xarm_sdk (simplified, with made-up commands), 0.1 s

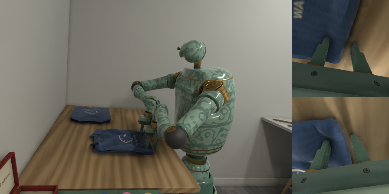R 318 -90 820, 10 -1 -99, -100 1 -10, 42. L 317 98 819, 10 0 -99, -99 1 -10, 42. Base. Camera 614 1196 1319, -20 -96 -19, -98 19 11
right.set_servo_cartesian([318.4, -90.3, 820.0, -174.3, -0.6, -90.4])
right.set_gripper_position(323)
left.set_servo_cartesian([316.9, 98.2, 819.3, -174.2, 0.0, -90.6])
left.set_gripper_position(328)
base.move(0.0, 0.0, 0.0)

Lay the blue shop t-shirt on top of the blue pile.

right.set_servo_cartesian([318.8, -90.3, 818.6, -174.4, -0.6, -90.4])
right.set_gripper_position(292)
left.set_servo_cartesian([317.2, 98.2, 816.9, -174.2, 0.0, -90.1])
left.set_gripper_position(289)
